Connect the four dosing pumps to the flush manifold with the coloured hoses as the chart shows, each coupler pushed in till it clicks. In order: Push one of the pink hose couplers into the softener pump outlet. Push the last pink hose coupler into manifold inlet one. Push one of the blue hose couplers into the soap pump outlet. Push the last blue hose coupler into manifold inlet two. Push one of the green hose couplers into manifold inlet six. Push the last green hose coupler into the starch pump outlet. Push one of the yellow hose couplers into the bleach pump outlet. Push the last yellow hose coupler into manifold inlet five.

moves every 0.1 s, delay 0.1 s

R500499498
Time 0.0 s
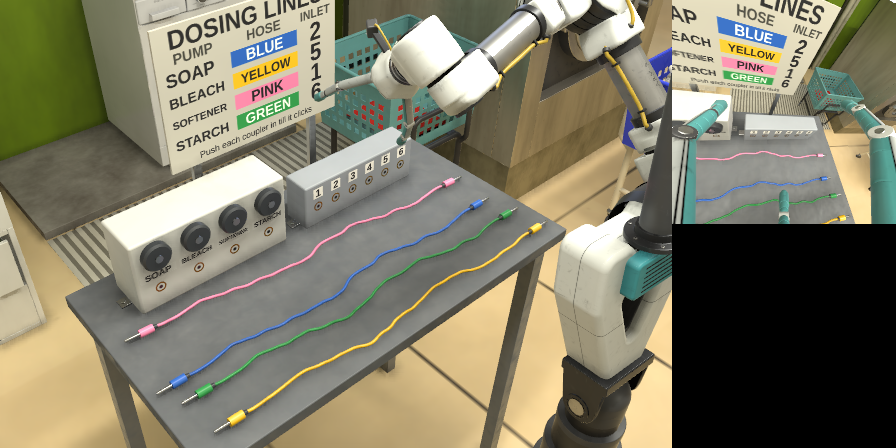C539 R516660539478565573597508522175t500404700i583548700m417548700e604615542

B499503500
B498510500
B496520500
B494531500
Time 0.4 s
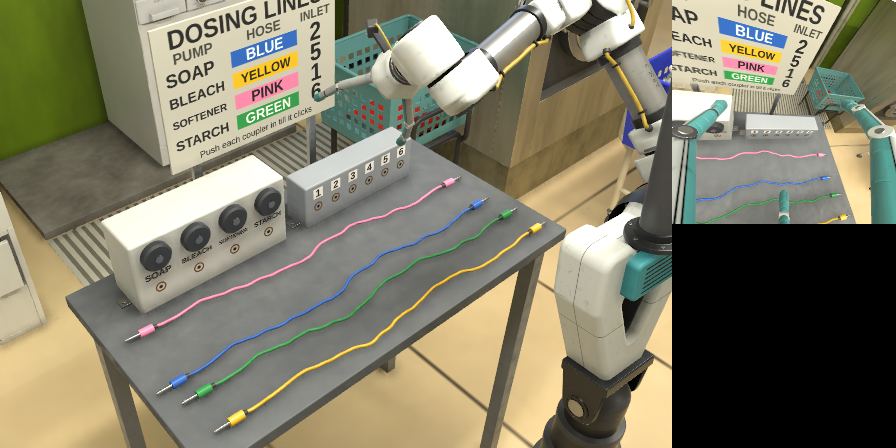C539 R515659538478565572597509522175t500404700i583548700m417548700e603615540

B492541500
B491549500
B489555500
B488560500
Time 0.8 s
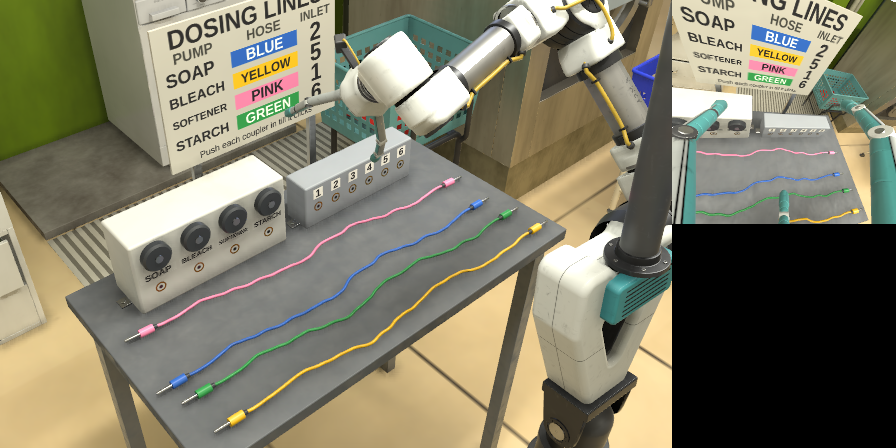C539 R501660523478565573597508522175t500404700i583548700m417548700e590615527

B487563500
B487565500
R501499500 B487566500
B487566500
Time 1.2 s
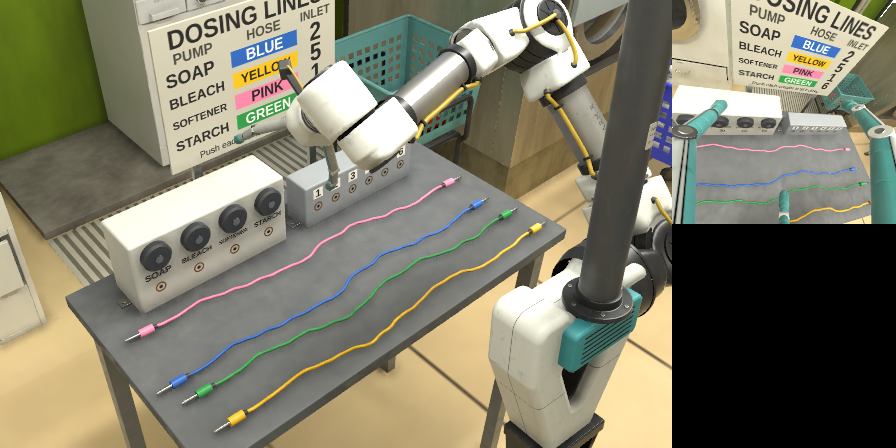C539 R482660502478565573597508522175t500404700i583548700m417548700e572615507

B487563500
B488559501
B489553501
B491546500
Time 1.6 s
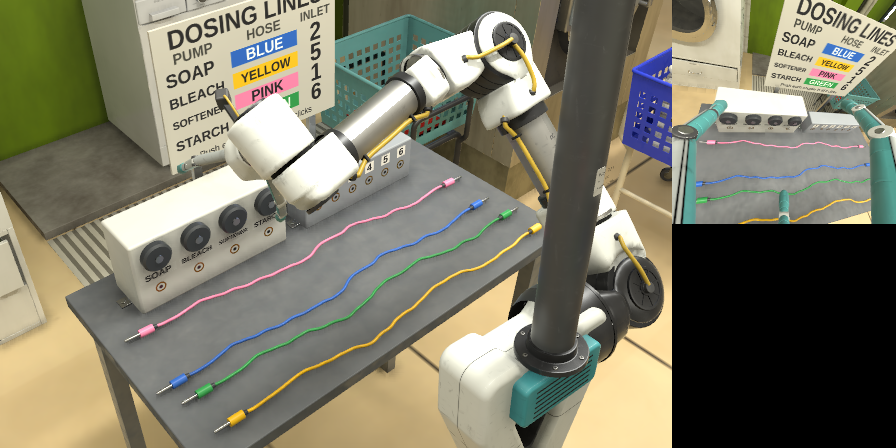C539 R463660482478565573597508522175t500404700i583548700m417548700e554615487

B493538500
B494529500
B496519500
B498509500
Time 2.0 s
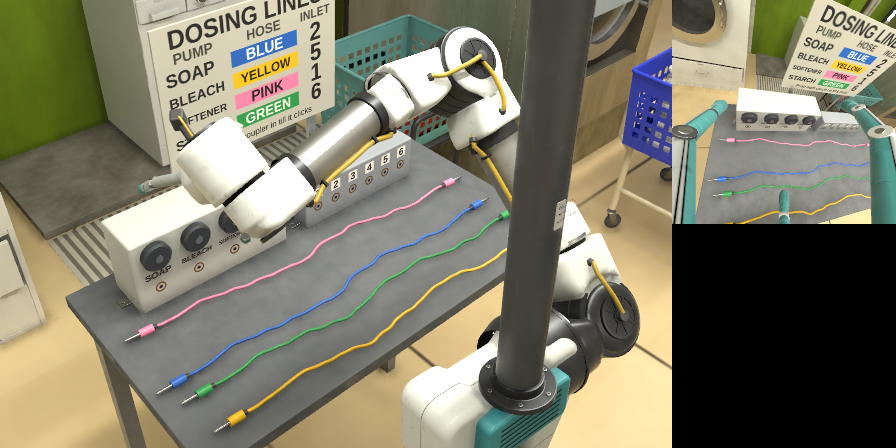C539 R452660470479565573597508522175t500404700i583548700m417548700e543615475

hold
hold
hold
hold
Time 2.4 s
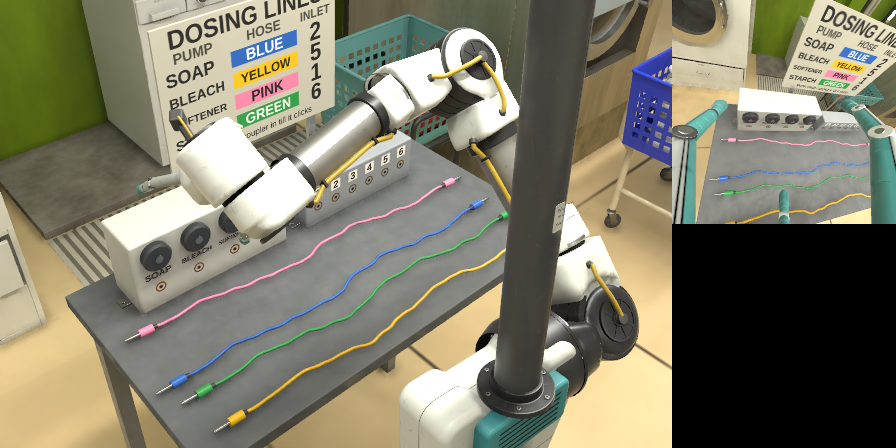C539 R452660470478565573597508522175t500404700i583548700m417548700e542615474

hold
R499498498 B500500500
R501493498e497503505
R502485498e495501508
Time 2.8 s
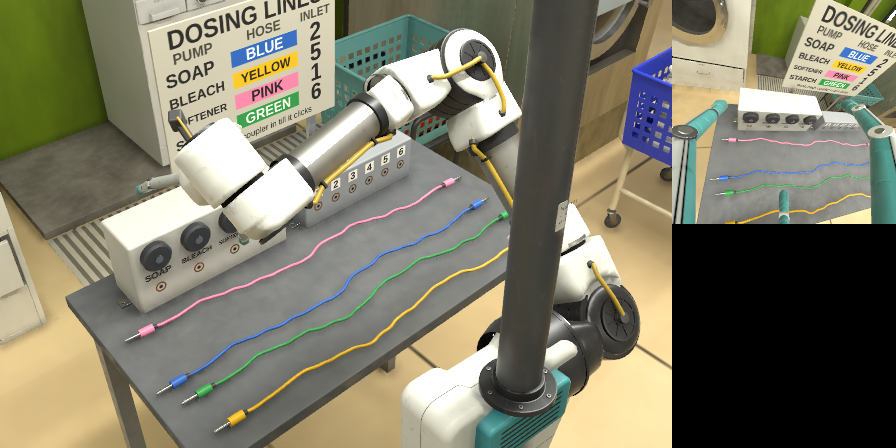C539 R452660470478565573597508522175t500404700i583548700m417548700e541615473

R502477497e494496508
R501470497e494490505
R500465497e495486503
R499466498501500500500e496484502
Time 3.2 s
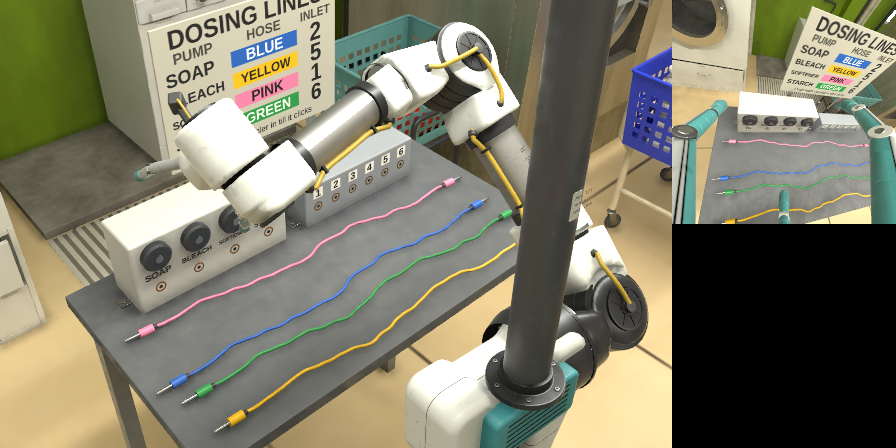C539 R453652470478565573597508522175t500404700i583548700m417548700e539613475

R499469499e497482501
R499471499e498481501
R500472499e499480501
R500472499500500500500e499480501
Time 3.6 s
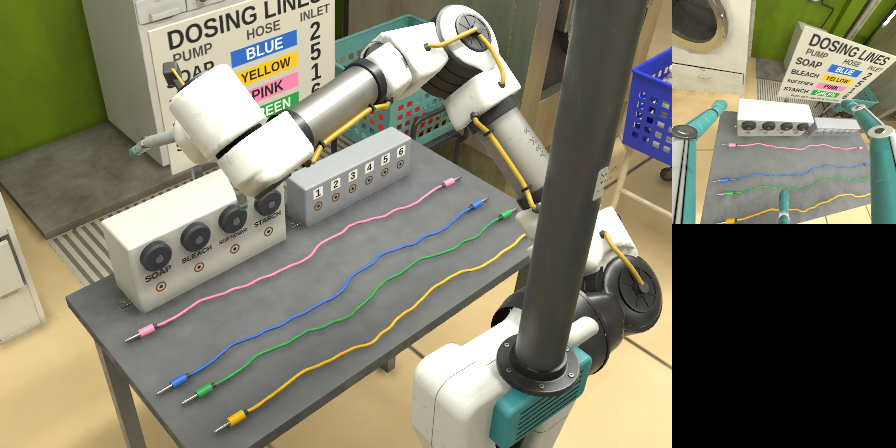C539 R453642470478565573597508522175t500404700i583548700m417548700e538607475

R499472499e499480501
R499473499e498480501
R499473498e498480501
R499474498e498479501
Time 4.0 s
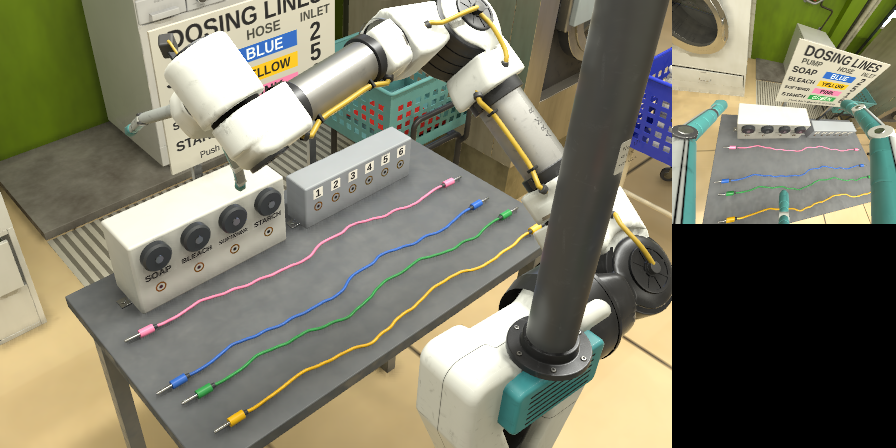C539 R452633470478565573597508522175t500404700i583548700m417548700e538601475

R499472499e499478501
R499474499e499477501
R499478499e500477502
R500485498e499483502
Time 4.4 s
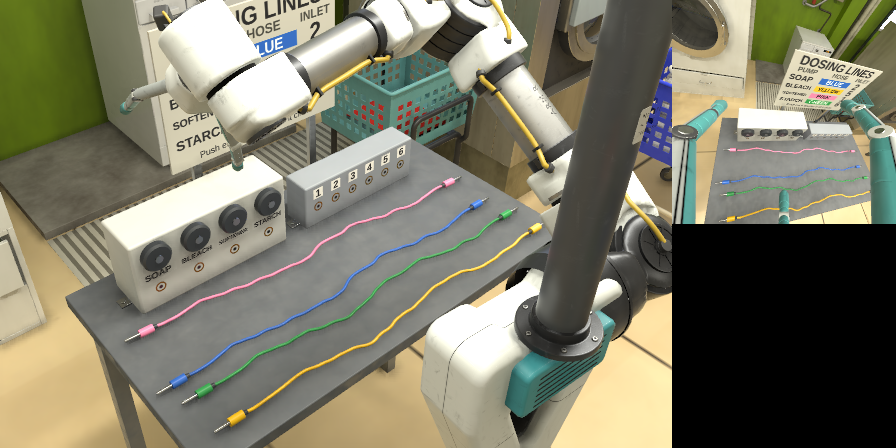C539 R452625470478565573597508522175t500404700i583548700m417548700e538594475

hold
R500497499
hold
hold
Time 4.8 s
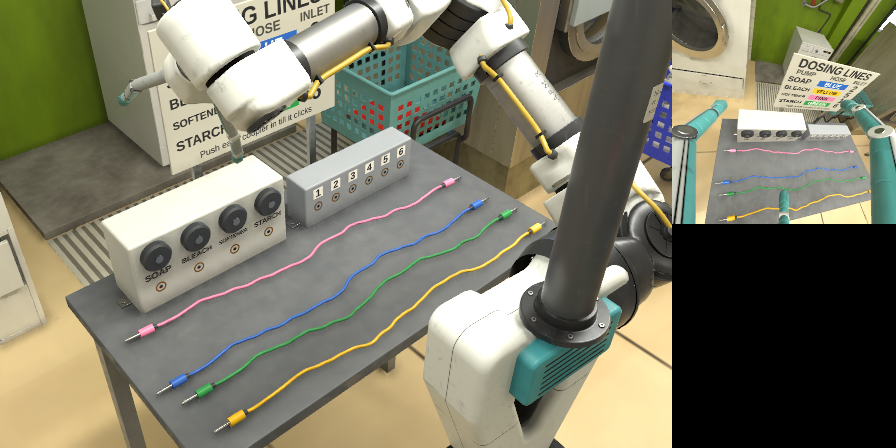C539 R452623470478565573597508522175t500404700i583548700m417548700e538589476

R499498497500500500500
hold
R499499498
R499502500498500501500
R498509504495501504500
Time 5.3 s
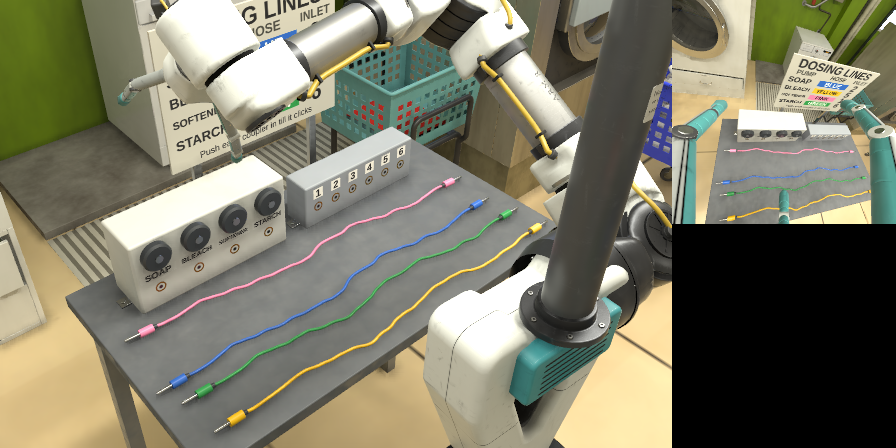C539 R452622470478565573597508522175t500404700i583548700m417548700e537589475

R496521509490503508500e508514519
R495535516484506512500e512524530
R494549520477509516500e518534540
R494562523470512520500e524546548
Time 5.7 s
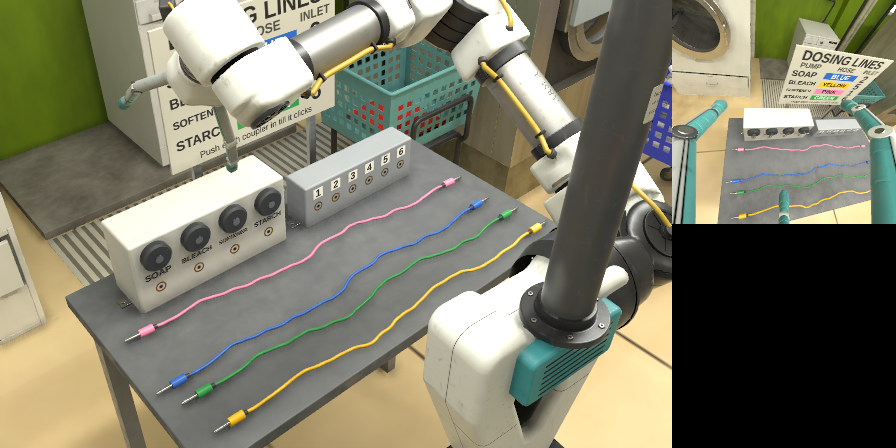C539 R451628473475570567597517518175t500404700i583548700m417548700e539593480

R496573522464516522500e531556553
R500582519460520523500e539565554
R506587514456524522500e546572552
R511589508454528521500e553576547
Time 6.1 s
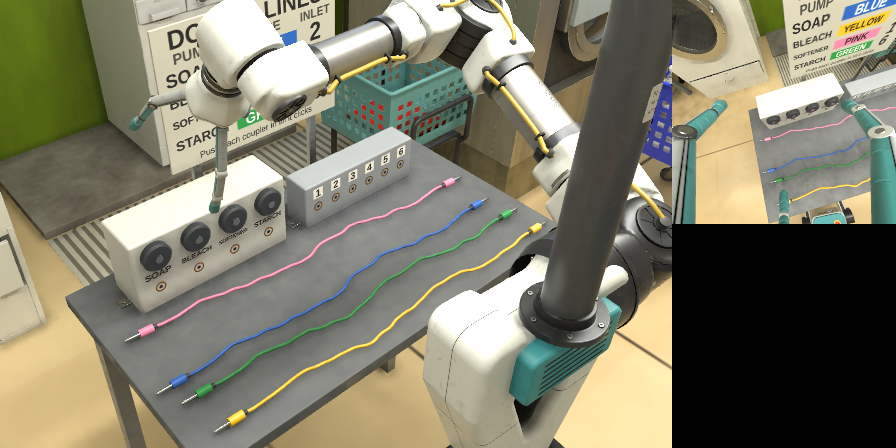C539 R449651479467583544591541492175t500404700i583548700m417548700e548609496

R516586502453530519500e558578540
R521581496453531516500e561576532
R524573491454530512500e563571523
R526564488457529509500e561564515
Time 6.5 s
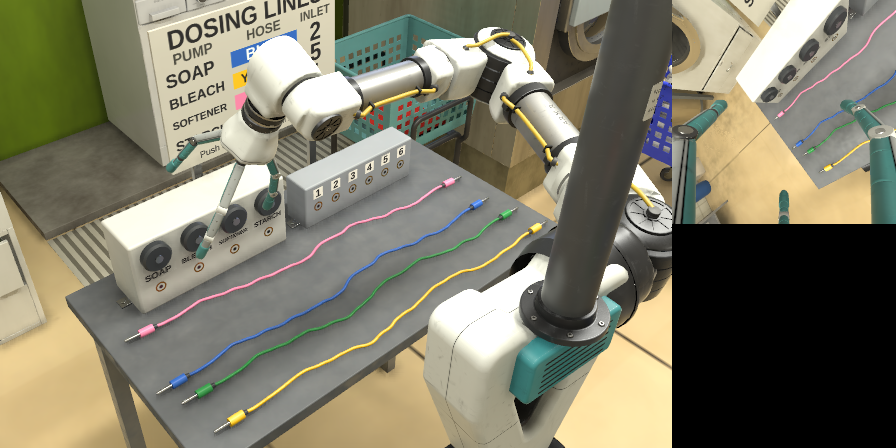C539 R452680479456589511571542443175t500404700i583548700m417548700e565633510

R525554486462526506500e555554508
R523543486468522504500e550542504
R519531488475517502500
R514521490482512501500
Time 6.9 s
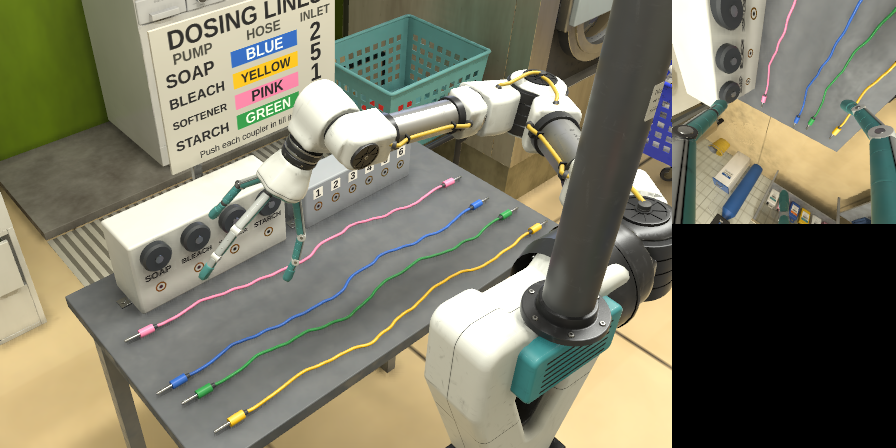C539 R460699474448584487546514412175t500404700i583548700m417548700e583651514

R508511493
R503505496495503500500
hold
hold
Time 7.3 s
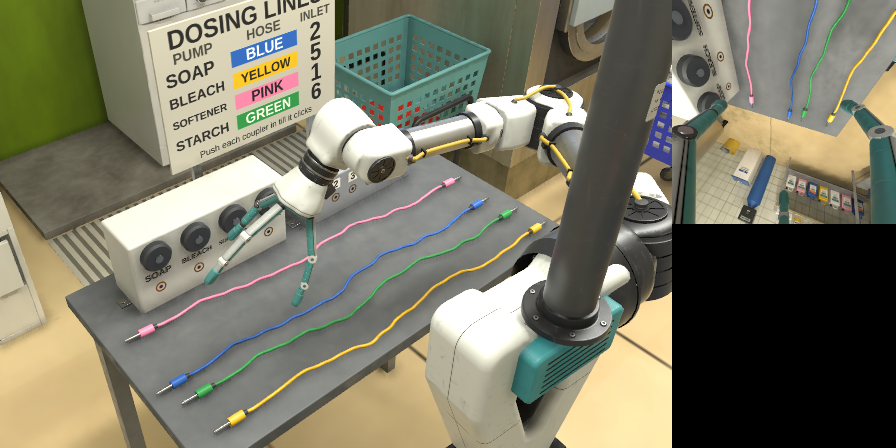C539 R463704471445581479536500407175t500404700i583548700m417548700e589657514

hold
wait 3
R499498497
hold
hold
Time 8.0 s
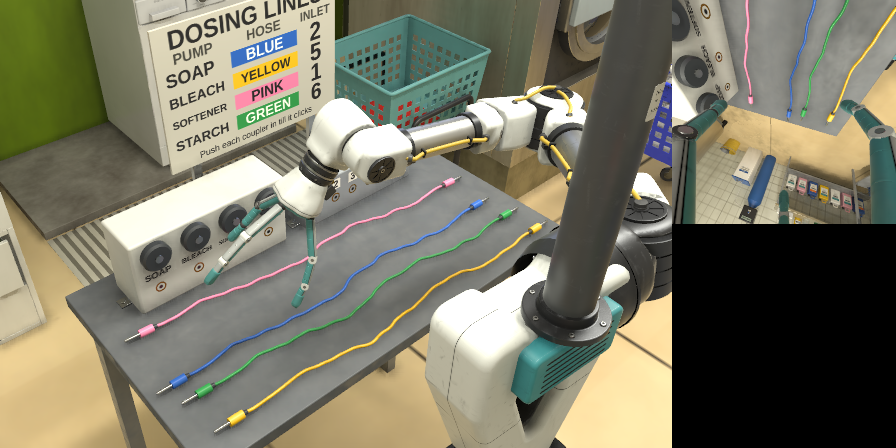C539 R463704471445581479536500407175t500404700i583548700m417548700e589657514

hold
R500499498
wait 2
R498500499500501500500t500506500i495497500m505497500
R495502500499502500500t500512500i490494500m510494500
R488506502497504499500t500512500i490494500m510494500
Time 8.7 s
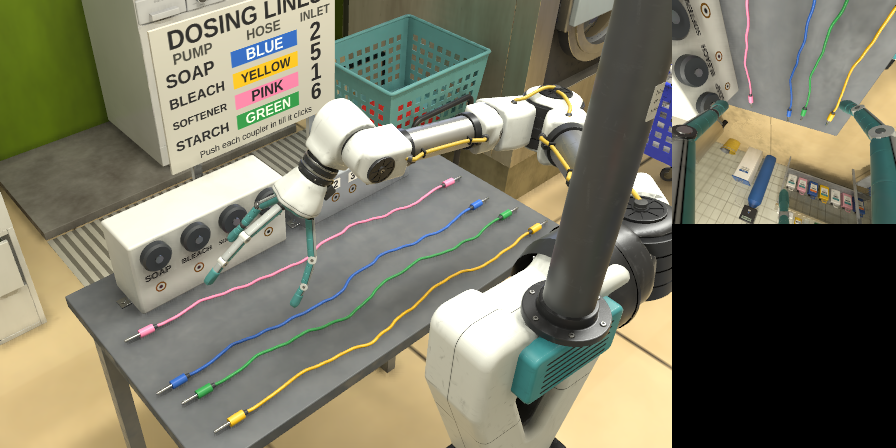C539 R463704471445581479535500406172t500408700i580546700m420546700e589657514

R481510504495507499500t500511500i491495500m509495500
R472514507493510498500t500511500i490495500m510495500
R466518509492512497500t500511500i490495500m510495500
R461520511490514497500t500511500i491494500m509494500
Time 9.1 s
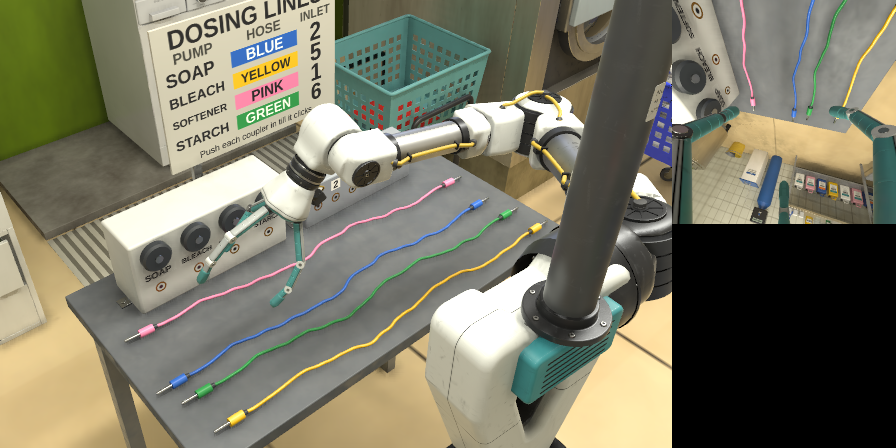C539 R457708473445581478528493404140t500424700i566539700m434539700e585659514

R459522512490515497500t500511500i491494500m509494500
R458523512489515497500t500511500i490494500m509494500
R457523512490515497500t500511500i490495500m510495500
R458523511489515497500t500511500i490495500m510495500
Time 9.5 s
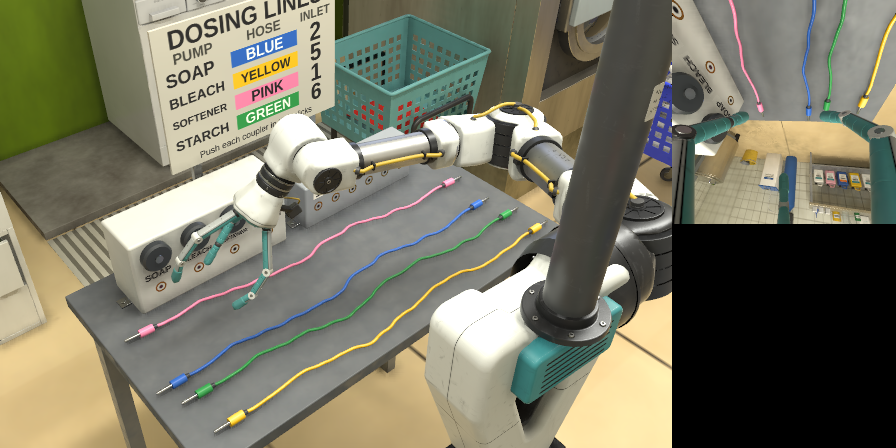C539 R444715477445580478512481403112t500439700i554531700m445531700e575664511

R458524511490516497500t500511500i490494500m510494500
R461525511489516497500t500511500i490494500m510494500
R463528510490516497500t500512500i490494500m510494500e469515486
R467532509490515497500t500512500i490494500m510494500e472515486
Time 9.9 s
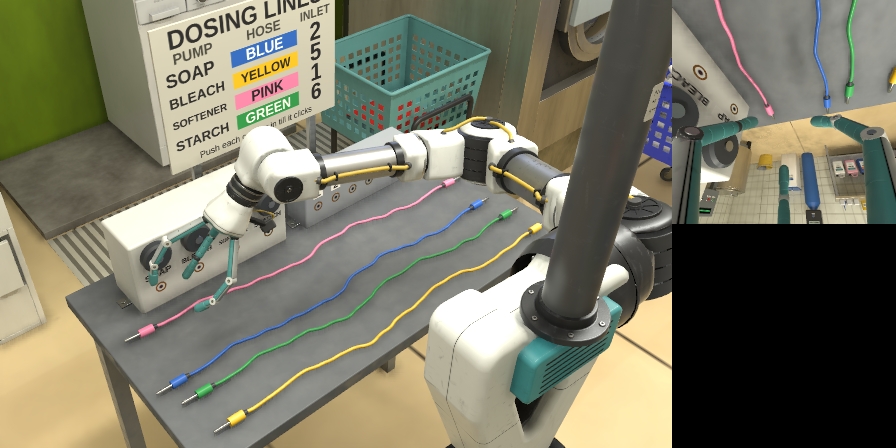C539 R430723481444580477495469405083t500453700i542524700m458524700e563669507

R470536508490515497500t500512500i490494500m510494500
R475537506490514497500t500512500i489494500m511494500
R480534504491513497500t500512500i489494500m511494500
R487527500493511498500t500506500i491495500m510495500
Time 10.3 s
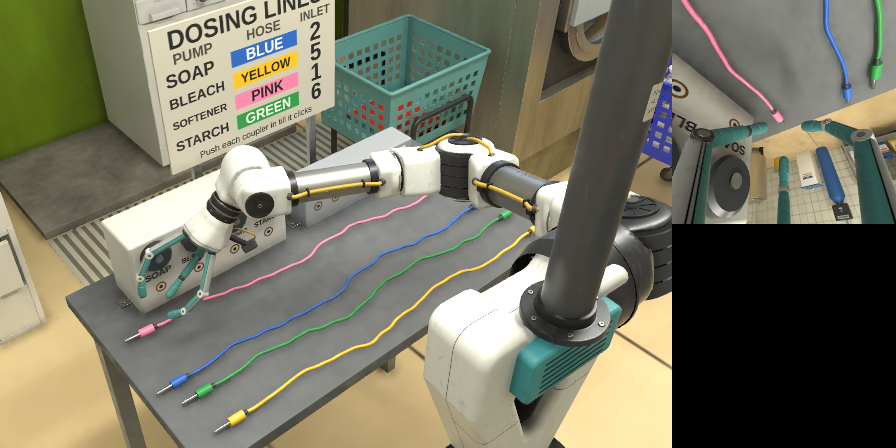C539 R421734484444579477479459412052t500469700i529517700m471517700e555674503

R493520497495508499500t500504500m505497500
R498512496497505499500t500504499i496498499m503498499
Rt500509498i491495497m508495497
Rt500501500i500499500m501500500
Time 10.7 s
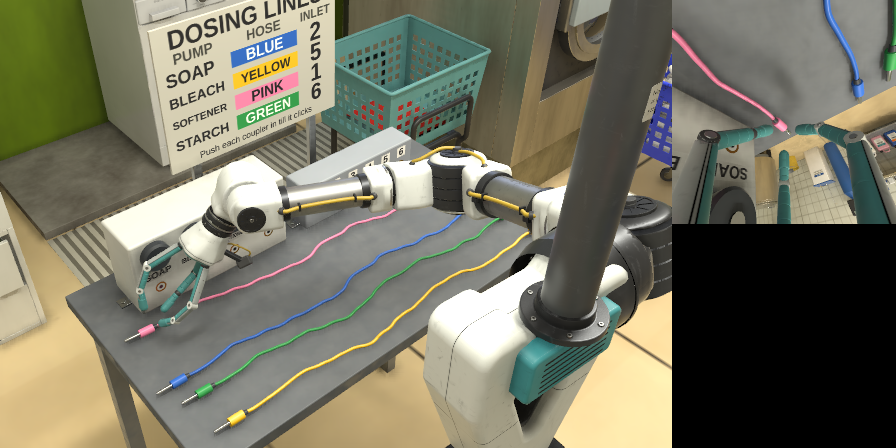C539 R418741484443579477470454416035t500477699i521512699m479512699e552678500

Rt500497501i502501501
hold
hold
R498502499m499500500
R496505499
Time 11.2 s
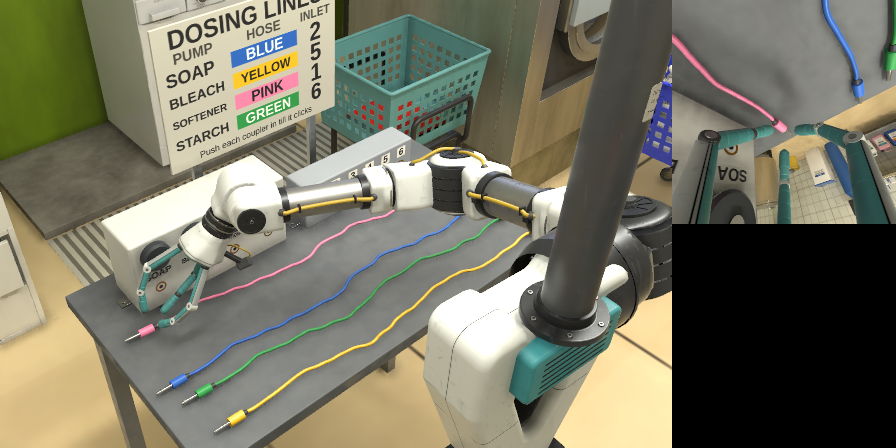C539 R418741483443579477470454417035t500476700i521512700m479512700e552679500

R494510500
R491514501
R490516501500499500500
R489517501
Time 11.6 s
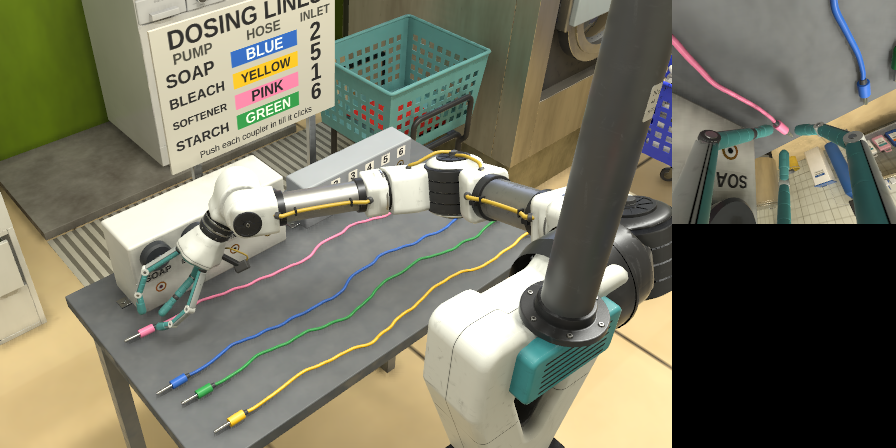C539 R417744484443579477470454417036t500476700i521512700m479512700e550680498

R491514501
R493511500t500503500i498499500m502498500
R496510500t500509500i493496500m507496500
R498511499t500503499i496498499m504498499
